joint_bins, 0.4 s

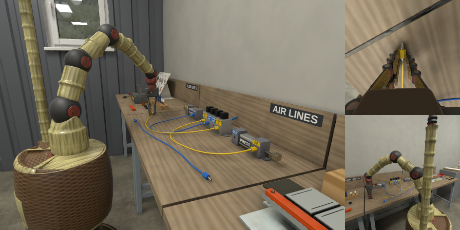R joints -18 23 20 82 0 54 -26, 638 195 21, 0 0 -100, 68 -73 0, 16. Torso joints 56. Base. Camera -179 -942 365, 64 72 -25, 75 -67 0

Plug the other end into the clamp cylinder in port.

132 115 128 135 128 118 134 0 128 128 128 128
